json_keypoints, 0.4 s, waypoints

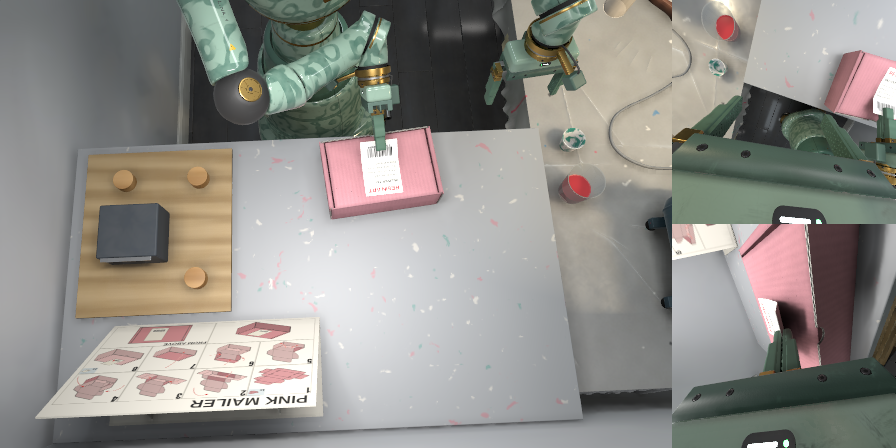R 472 -110 99, 74 -35 -58, -52 25 -82, 0. L 573 128 215, 12 -6 -99, -43 -90 0, 110. Base. Camera 778 -416 1086, -21 13 -97, 57 82 -1
{"right": {"points": [384.0, -67.3, 168.0, 477.5, -112.4, 107.1, 467.1, -107.2, 90.6]}, "left": {"points": [558.3, 135.1, 333.8, 544.8, 69.3, 215.0, 600.2, 186.9, 214.8]}, "base": [0.0, 0.0, 0.000]}

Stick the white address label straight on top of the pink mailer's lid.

{"right": {"points": [383.7, -67.4, 168.8, 482.3, -115.0, 115.7, 461.4, -104.8, 83.0]}, "left": {"points": [558.1, 134.8, 334.0, 544.7, 69.0, 215.1, 600.0, 186.7, 214.9]}, "base": [0.0, -0.1, 0.000]}
